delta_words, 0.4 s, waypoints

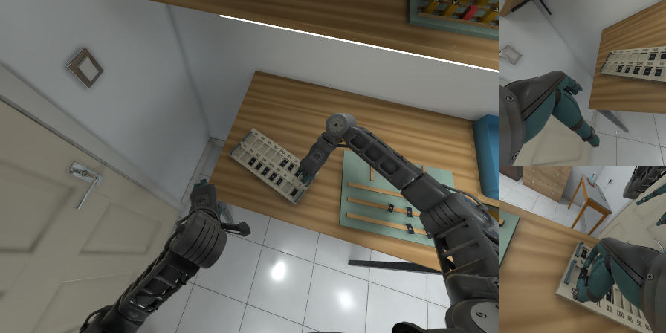R 220 717 280, 0 100 1, -67 1 -74, 16, tips 17 24 107, 17 67 108, 7 45 63, -10 44 55. L -101 577 129, 0 100 0, 27 0 -96, 96, tips 15 12 123, 21 -106 124, 4 -106 125, -13 -107 122. Base. Head -15 66. Camera 756, 0 92 40, 100 0 0

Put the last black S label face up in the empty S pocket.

R left 3 down 7 near 4 tipnear 1 ccw 3 close 15t500503498i501494498m500500500r500500500 L right 0 tipaway 0 B500500500
